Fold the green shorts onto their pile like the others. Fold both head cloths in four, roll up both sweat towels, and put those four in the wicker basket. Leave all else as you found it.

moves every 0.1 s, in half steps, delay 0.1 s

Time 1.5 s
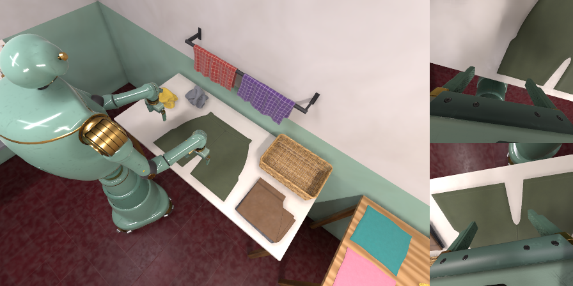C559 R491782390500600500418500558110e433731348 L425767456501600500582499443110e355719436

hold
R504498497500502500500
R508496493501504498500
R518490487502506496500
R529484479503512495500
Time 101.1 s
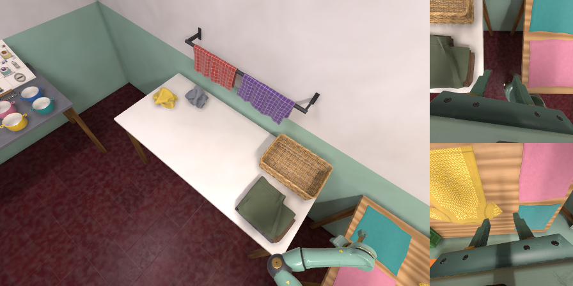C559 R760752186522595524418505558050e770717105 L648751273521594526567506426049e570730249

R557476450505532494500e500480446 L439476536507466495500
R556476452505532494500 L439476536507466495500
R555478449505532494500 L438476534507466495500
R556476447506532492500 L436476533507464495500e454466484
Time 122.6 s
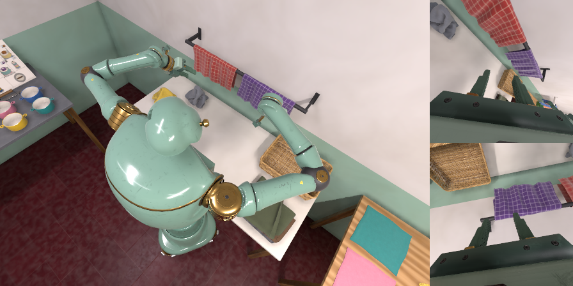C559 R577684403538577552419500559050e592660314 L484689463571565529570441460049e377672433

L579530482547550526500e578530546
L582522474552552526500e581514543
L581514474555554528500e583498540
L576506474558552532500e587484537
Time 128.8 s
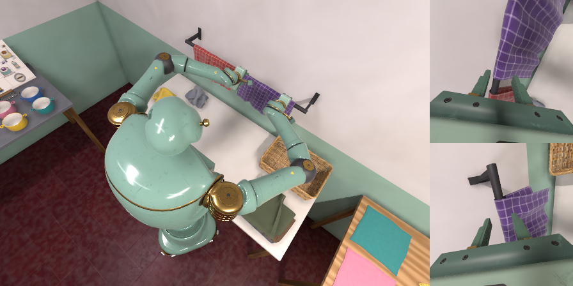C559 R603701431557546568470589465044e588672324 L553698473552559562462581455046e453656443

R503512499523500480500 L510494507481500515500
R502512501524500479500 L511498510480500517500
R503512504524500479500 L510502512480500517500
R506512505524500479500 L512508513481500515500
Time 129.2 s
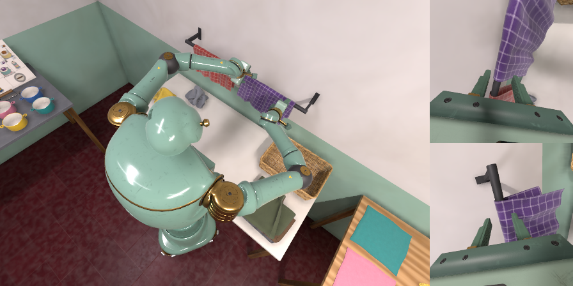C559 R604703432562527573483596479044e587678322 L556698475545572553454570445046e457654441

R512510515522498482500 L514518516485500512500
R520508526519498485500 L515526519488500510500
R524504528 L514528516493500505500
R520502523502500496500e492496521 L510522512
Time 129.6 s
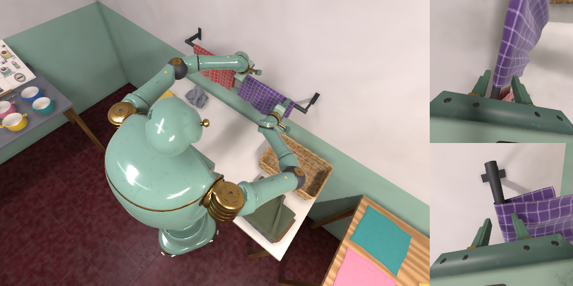C559 R608705437564507577495600494044e584686325 L559704480538581544448558438046e468658435

R510498512e496494512 L502510505
Re499496506
L499498497
hold
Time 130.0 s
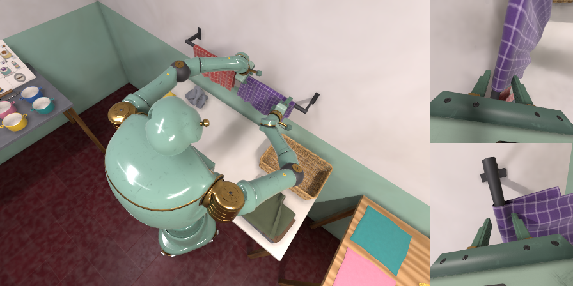C559 R609705438564507577496600494044e584685326 L560705480538581544448558438046e469659435

L500500500
hold
hold
R500498500500500500497 L498498499500500500497
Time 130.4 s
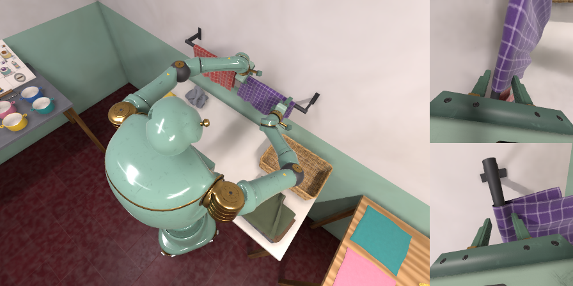C559 R609705438564507577496600494044e584685326 L560705480538581545448559438046e469659435

hold
R498500499500500500497 L501498498500500500497
R498500499500500500497
R498498499500500500497 L498498499500500500497
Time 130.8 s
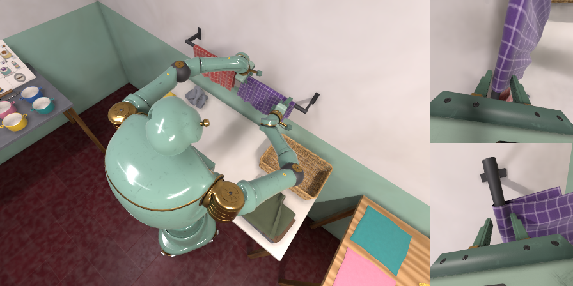C559 R609705438564507576496600494038e584685326 L560705480538581545448558438040e470659434

R498498499500500500497
R498498499502500501497 L498500499500500500497
R501500498502500501497
R501500498500500500497 L498500499500500500497
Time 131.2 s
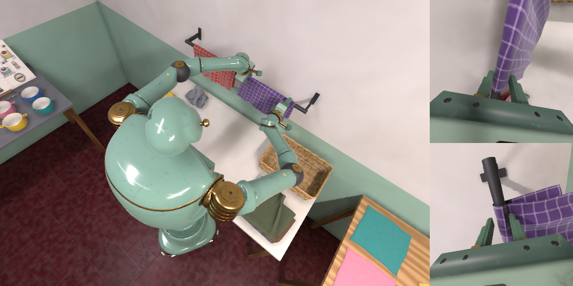C559 R609705438564507577495600495032e584685326 L560705480538581544448558438034e469659434

R498498499500500500497
R498496499501500498497 L498498499500500500497
R498496499501500498497
R498496499500500500497 L499500497500500500497
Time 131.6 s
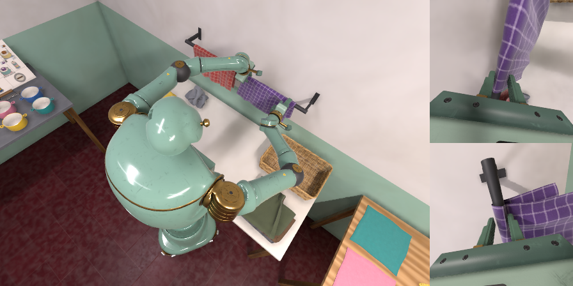C559 R609706438564507577496600495027e584685326 L560705481538581545448558438029e469659435

R498494499500500500497
L497500496500500500497
R500492500501500498497
L496502496499500502497
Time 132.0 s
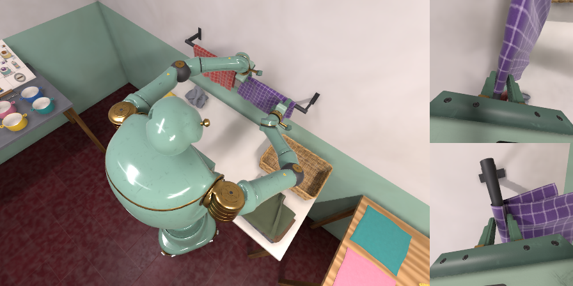C559 R609706438564508576495600494024e584685326 L560705481538581545448559438025e469659435

R498492499504500497497
L496502494500500500497
R498490499501500498497
L496502496
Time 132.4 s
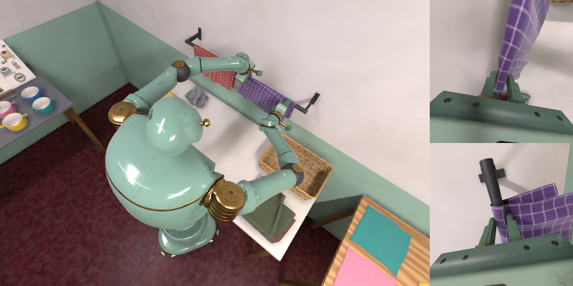C559 R609706438564508576495600494023e584685326 L560705481538580546448560439024e469659435

hold
hold
hold
hold
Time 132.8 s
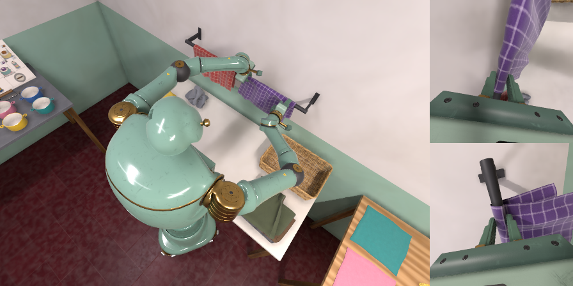C559 R609706438564509577495600493023e584685326 L560705481538580546448560438024e469659435

hold
hold
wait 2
R498494499504500497508 L497500496497500501508
R498498499 L500498500
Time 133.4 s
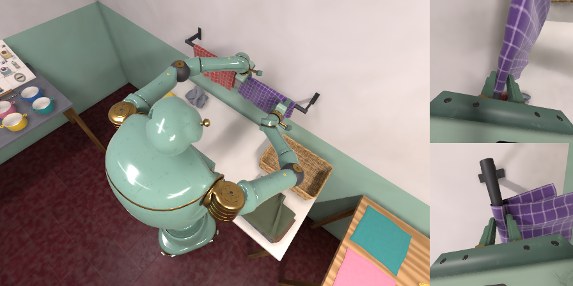C559 R609706438564509577495600493023e584685326 L560705481538580545448560439024e469659435

R498508499 L503492504
R498516499 L504494504
R502512501 L504498504
R503504504 L503500504
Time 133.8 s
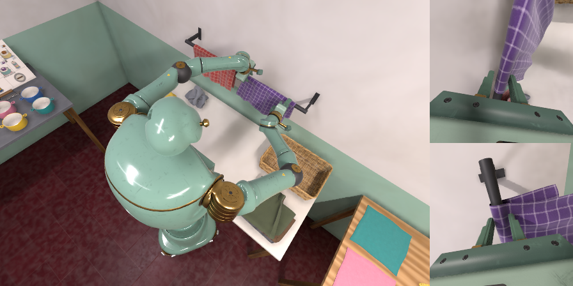C559 R609707438564507577496600495031e583686326 L561704481538581544448558438032e471659433

R503502504 L501500503
R504502504 L503502504
R504502506
R504502506 L503502504
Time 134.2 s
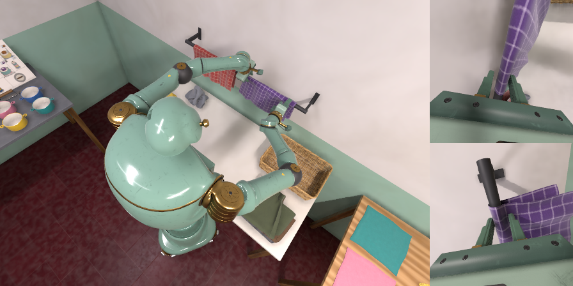C559 R610707439564506577496600495032e583687327 L561705482538581544448558438033e472660432

R504502504 L503502504
R504502504 L503502504
hold
R502502501500500500497 L501500503502500501497
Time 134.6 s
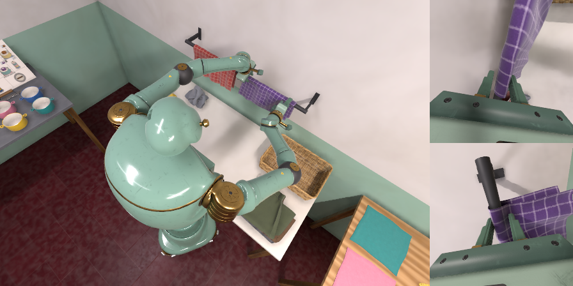C559 R611707440564506577496600495032e582686328 L561705482538581544448558438033e473660432

R502500501 L500500500
R502498501497500501497 L498500499501500498497
R502496501 L498502499
R500496500500500500497 L498502499500500500497
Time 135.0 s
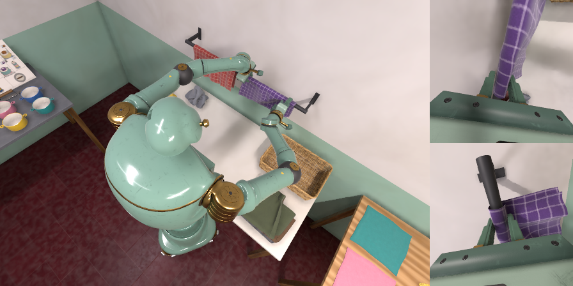C559 R611707441564507577496600495027e582686329 L561706482538581544448558438028e472661433

hold
R501498498500502500497 L500498500500500500497
hold
R500500500500500500497 L500498500502500501497
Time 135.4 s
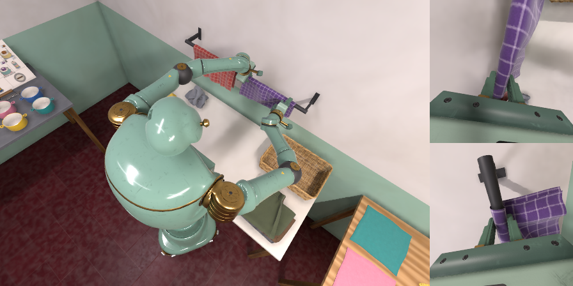C559 R611706441564507576496600495025e582686329 L561706482538581544448558438025e472661433

hold
hold
hold
hold
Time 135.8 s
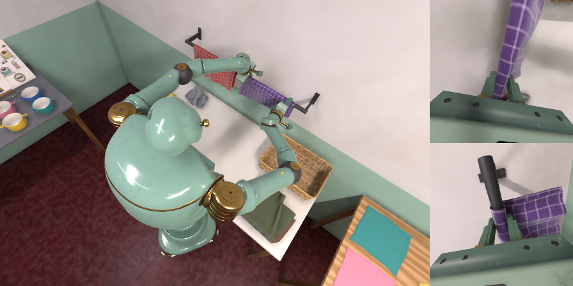C559 R611707441564506576496600495025e582686329 L561706482537581545448558438025e472661433

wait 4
R500498500499500502507 L500498500501500498507
hold
L498500499
hold
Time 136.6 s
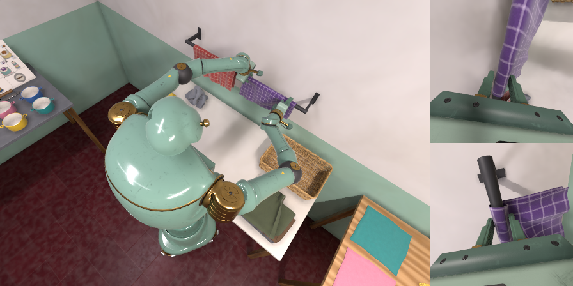C559 R611707441564507576495600494032e582686329 L561706482538581545448559438032e472660433

R498502499 L500498500
R498506499 L503494504
R497508496 L505494503
L502494501
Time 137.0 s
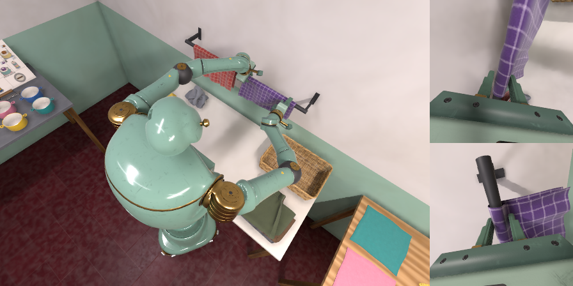C559 R611707441564507576496600494032e582686328 L561706482538581545448559438032e473661432

R496502494500500500497 L498492499500500500500
R494502495500500500496 L496490498
R496502496500500500490
hold
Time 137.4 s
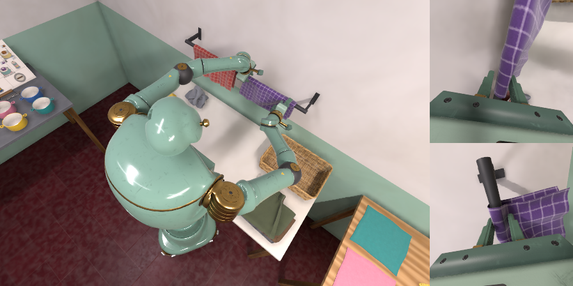C559 R610707440564506576496600495024e582687328 L561705482538581545448558438032e472660432

R499508497 L500498500500500500497
R498506499 L499500497
R498502499499500502497 L499500497501500498497
R498500499 L497502496501500498497
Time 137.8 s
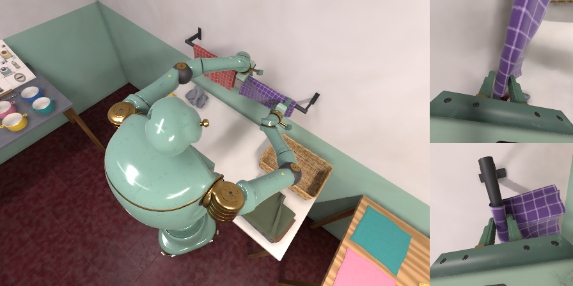C559 R610706440564506576496600495024e582687328 L561705481537581545448558438028e471660433

L496500498500500500497
R498498499499500502497 L498500499500500500497
L500500500500500500497
hold
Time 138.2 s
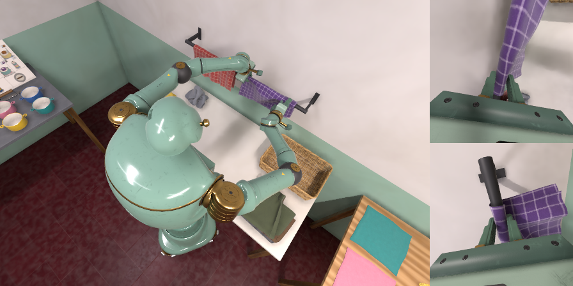C559 R610706440564507576495600495024e583686328 L561705481538581545448558438024e471660434

L500500500500500500497
hold
hold
hold
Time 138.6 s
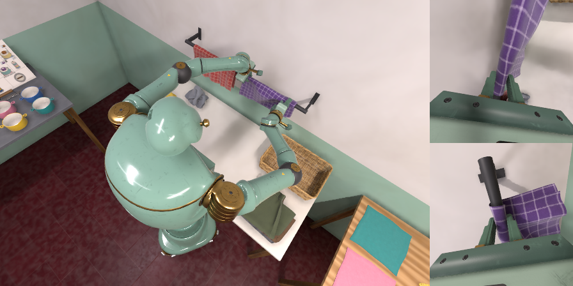C559 R610706440564507576495600495024e583686328 L560705481538581545448558438024e471660433

hold
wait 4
R497498496 L498498499
R495498493e504494496 L497494496
R493498492
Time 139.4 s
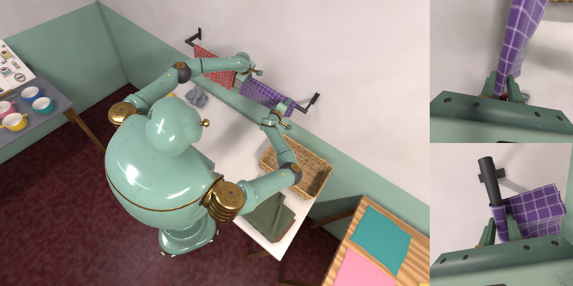C559 R610706440564507576495600495024e583686327 L560705481538581544448558438024e470660434

R492498489 L496492496
R490498488500500500497 L496490496
R492498489 L496490496
R495498493500500500497 L496492496500500500497
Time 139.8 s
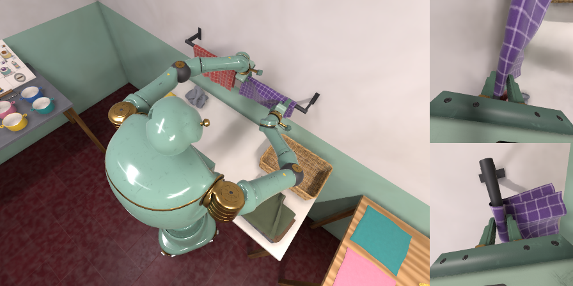C559 R609706438564507576495600495022e584686326 L560704481538581544448558438024e470659434

R497498496500500500497 L497494496500500500497
R497500496500500500497 L499496497500500500497
R497500496501500498497 L498496499500500500497
R497498496501500498497 L498498499500500500497
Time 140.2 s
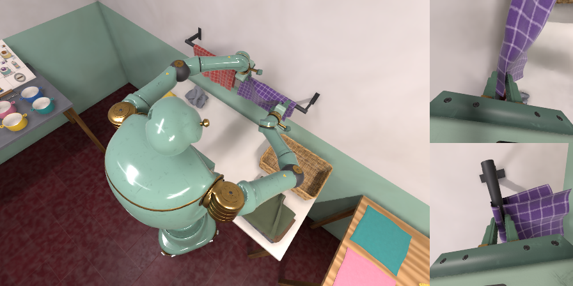C559 R608706437564507576495600495016e584686325 L559703480538581544448558438019e469658435

L498498499500500500497
R496500498500500500497 L498498499500500500497
R497500496 L499496497501500498497
R497498496500500500497 L499496497501500498497
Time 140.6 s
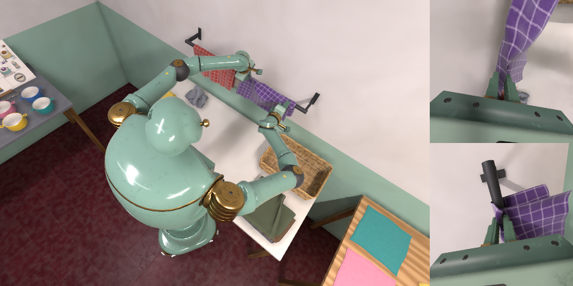C559 R607706436564506576496600495011e584686324 L559702480538581545448558438012e468658435

R497498496 L496496498500500500497
R497500496500500500497
R497500496 L499500497500500500497
R499504497 L499498497
